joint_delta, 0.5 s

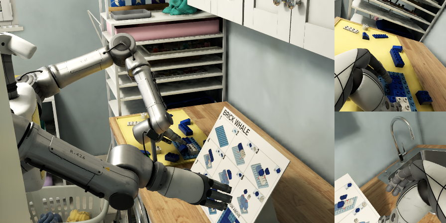R joints 24 133 -55 119 -42 -10 -129, 536 -514 244, 67 47 -57, 57 -82 0, 49, tips 13 18 134, 25 83 135, 7 84 136, -11 84 131. L joints 107 31 -117 102 -117 94 34, 648 161 57, 82 6 -57, 12 -99 6, 26, tips 14 -21 134, 16 -80 135, 7 -47 80, -11 -43 71. Torso joints 699. Base. Camera 220 -1362 796, 22 90 -36, 97 -25 -4

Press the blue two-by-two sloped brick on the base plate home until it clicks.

R499500501500500500500499t500500500i500500500m500500499r500501500 L475510510478518501537499t500500500i500500500m500500500r500500500 B500500500
